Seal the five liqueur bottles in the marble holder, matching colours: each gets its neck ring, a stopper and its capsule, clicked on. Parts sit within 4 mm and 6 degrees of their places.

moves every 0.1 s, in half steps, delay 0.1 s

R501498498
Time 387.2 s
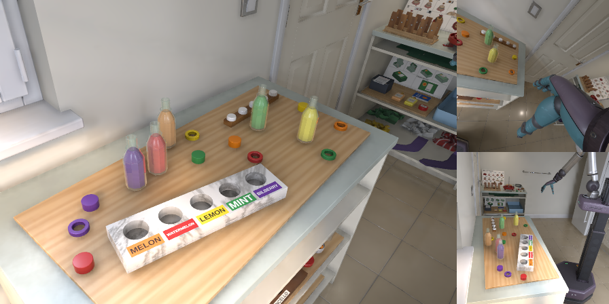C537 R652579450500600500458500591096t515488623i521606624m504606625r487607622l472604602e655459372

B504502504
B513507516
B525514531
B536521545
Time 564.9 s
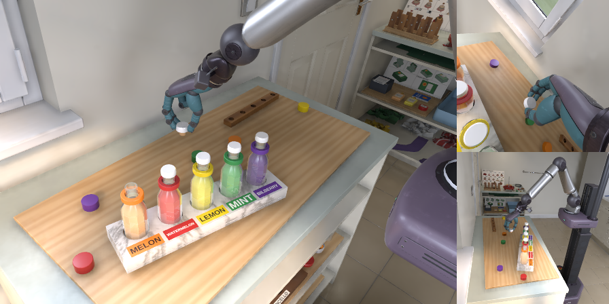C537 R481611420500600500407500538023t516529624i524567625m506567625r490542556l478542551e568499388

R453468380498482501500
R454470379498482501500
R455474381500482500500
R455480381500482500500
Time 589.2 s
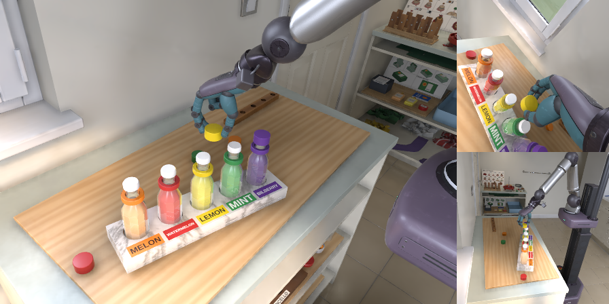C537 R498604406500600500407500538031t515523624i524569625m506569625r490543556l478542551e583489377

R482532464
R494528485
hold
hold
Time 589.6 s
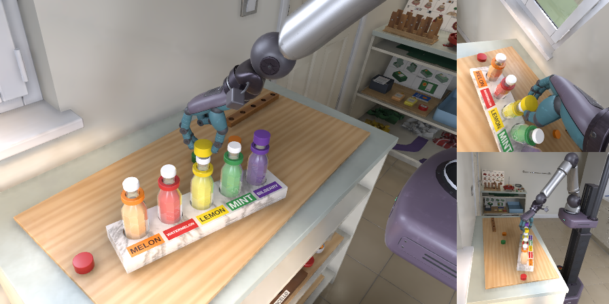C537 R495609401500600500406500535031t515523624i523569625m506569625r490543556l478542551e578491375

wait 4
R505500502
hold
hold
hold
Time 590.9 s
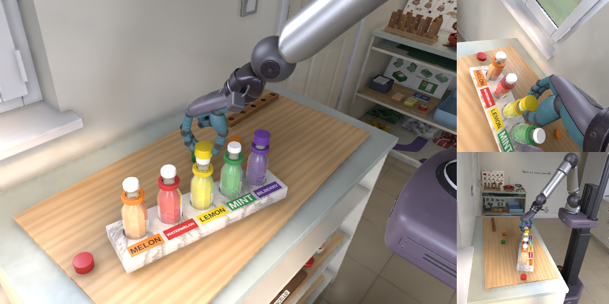C537 R496610402500600500406500535031t515523624i523569625m506569625r490543556l478542551e577491376

R503512501
R504514500
R503514501
R503514501
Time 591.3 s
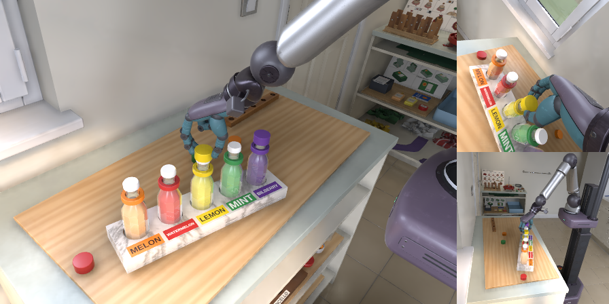C537 R496612402500600500406500535031t515523624i523569625m506569625r490543556l478542551e575492376

R503512501
R503510501
R504506500
hold
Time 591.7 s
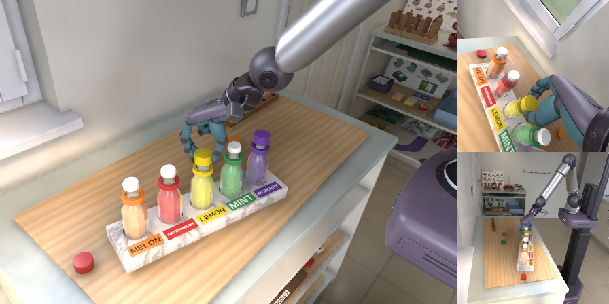C537 R496615402500600500406500535031t515523624i523569625m506569625r490543556l478542551e574493377

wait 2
R503498501t500512498i499494499m500495499
R503496501t500502500i500499500m500499500
R503492501t500498500i500502500m500502500
R503488501t500497500i500504500m500504500
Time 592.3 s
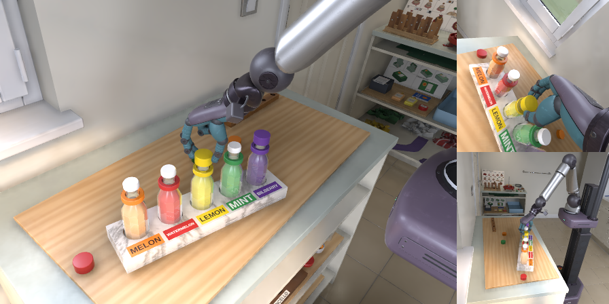C537 R496614402500600500406500535034t515522625i524571625m506570626r490543556l478542551e574493377

R503474501t500493500i500508500m500508500r500499501l500499501
R500462500t500489500i500512500m500512500r500498504l500500503
R491464505t500491500i500508500m500509500l501498505
R478476510t500495500r500499507l500499503
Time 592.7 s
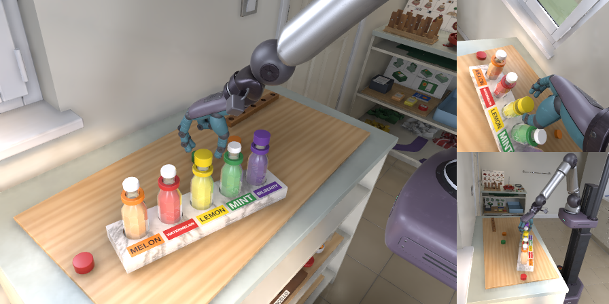C537 R495610402500600500406500535055t515512625i524582625m506581626r490541559l478541554e577491376

R466490517t500499500l501498504
R458498519500498500500r500500504
R466504517r500500502l501499503
R477510513r500500502
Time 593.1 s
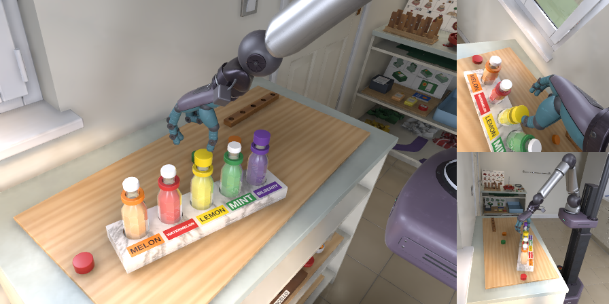C537 R489609405500600500406500534056t515511625i524582625m506582626r490541565l479539558e574493379

R490520506l500500502
R497530502
R500530500
R504532500
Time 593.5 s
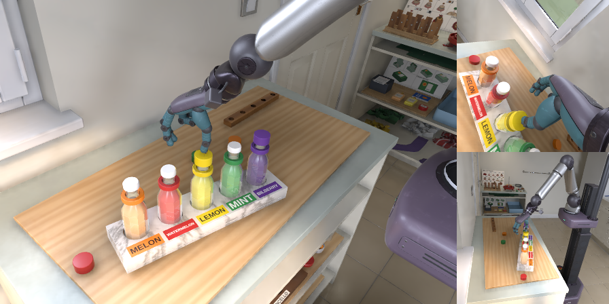C537 R487611406500600500406500534059t514509624i524582625m506582626r490541566l479539560e571495380

R506532499t501503500
Rt501505500
Rt501506500
Rt502507501
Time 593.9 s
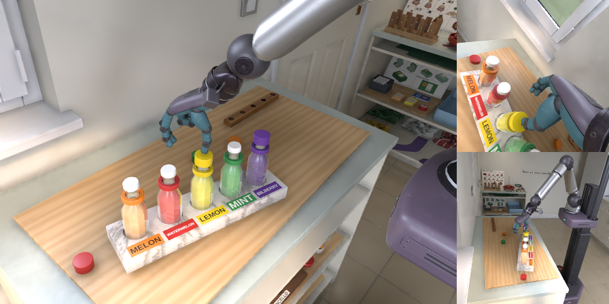C537 R486612406502600499406502534060t514508624i524582625m506582626r490541566l479539560e570496381

R507528501t502507501
Rt502508501
R507532501
R507538501t503509501
R507540501t503509501
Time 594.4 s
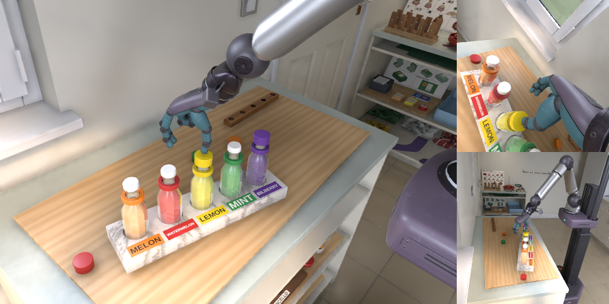C537 R486612406502600499406502534059t514509624i524582625m506582626r490541566l479539560e570496381

R507540501t503510501
hold
Rt503510501
Rt503511501
Rt504511501
R507538501t504512501
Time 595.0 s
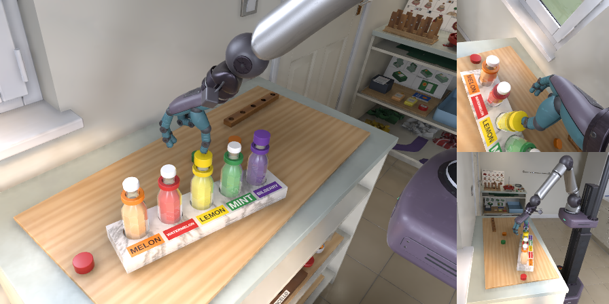C537 R487612406503600499406503534058t514509625i524582625m506582626r490541566l479539560e570496381

R507518501t504512500
R508500502
R507488517504504507500t503512500
R506486538505508509500
R507504565504512507500t501504500
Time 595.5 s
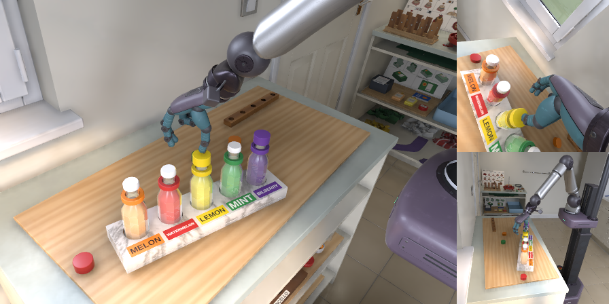C537 R487611407502600499406502535048t518519625i524582625m506582626r490541566l479539560e572495381

R512530585503514505500t498493500
R512556599502516503500t497491500
R512572606502518503500t497492500
R511580609502518503500t499495500
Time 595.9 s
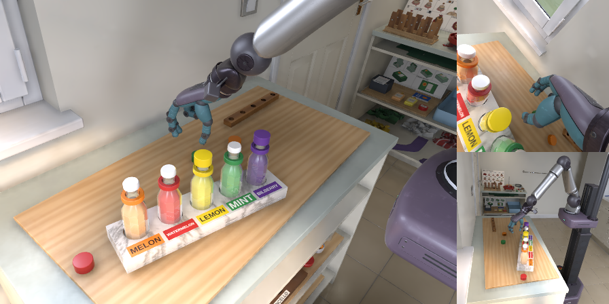C537 R488616422500600501410499543053t516515625i524582625m506582626r490541566l479539560e567500389

R513586608501518502500
R513590603501518502500
R511592597501516502500
R510592582502514503500
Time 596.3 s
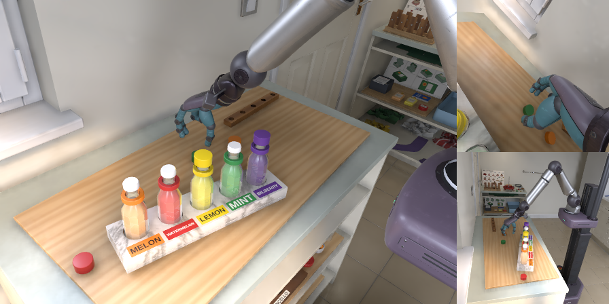C537 R490632440499600501415499552056t515511625i524582625m506582626r490541566l479539560e560511401

R508586562502510503500
R507570537
R506552519501504502500
R504530507
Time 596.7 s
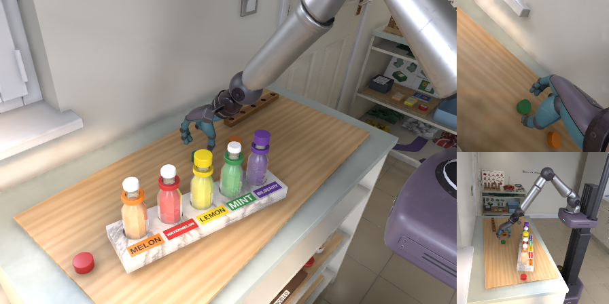C537 R491646450498600502418497557056t515511625i524582625m506582626r490541566l479539560e556522409

hold
hold
hold
R502506499t500504500i500495500m500495500
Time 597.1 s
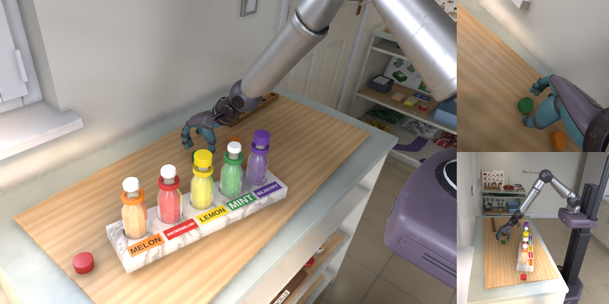C537 R491648451498600502418497558056t515511625i524582625m506582626r490541566l479539560e555523409

R502514499499500498500
R502524499t500504500i500495500m500495500
R502526499t500504500i500495500m500494500
R502524499t500504500i500495500m500494500
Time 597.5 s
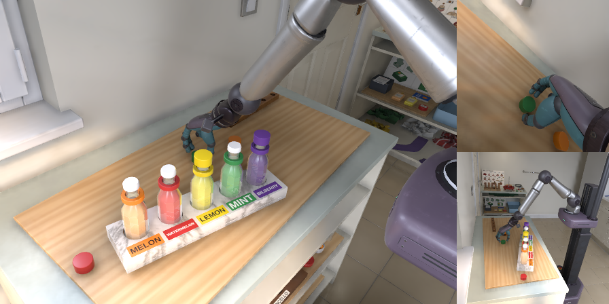C537 R491652451499600502418498558046t516516625i524576625m506576626r490541566l479539560e553525409

R503516501t499504500i500495500m500494500
Rt499505500i500495500m500494500
Rt500505500i500495500m500494500
Rt500506500i500495500m500494500
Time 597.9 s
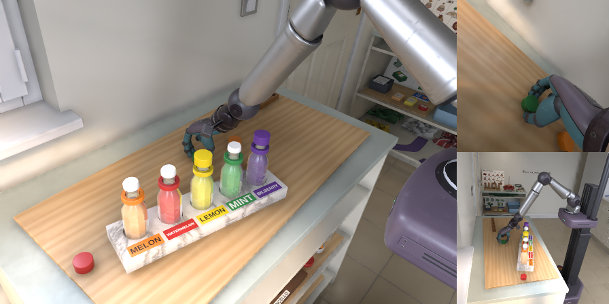C537 R491654451499600502418498558035t515520625i524570625m506569626r490541566l479539560e553527410

Rt500501499i500497500m500499499
Rt500509498i500497499m500497498r500500499l500500499
Rt501517496i499494498m500494497r500500497l501500497
Rt502522495i499492498m499491497
